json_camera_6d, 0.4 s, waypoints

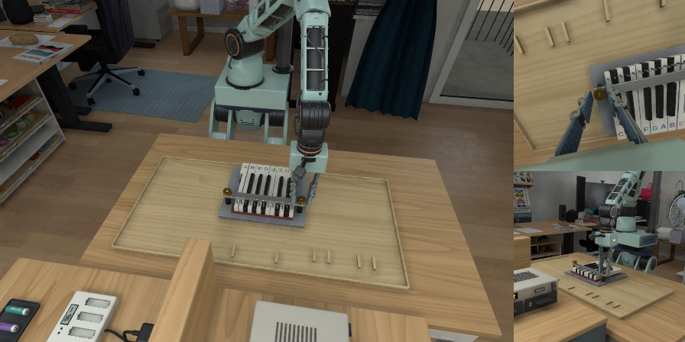R 132 75 947, 0 73 68, -99 -8 8, 32. Base. Camera 779, 0 -74 -68
{"arm": {"position": [0.132, 0.075, 0.947], "rotation": [-0.111, 0.675, -0.730, -0.994, -0.078, 0.078], "gripper": 0.032}, "base": [0.000, 0.000, 0.000]}

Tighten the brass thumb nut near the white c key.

{"arm": {"position": [0.132, 0.074, 0.947], "rotation": [0.710, 0.478, -0.518, -0.704, 0.482, -0.521], "gripper": 0.032}, "base": [0.000, 0.000, 0.000]}
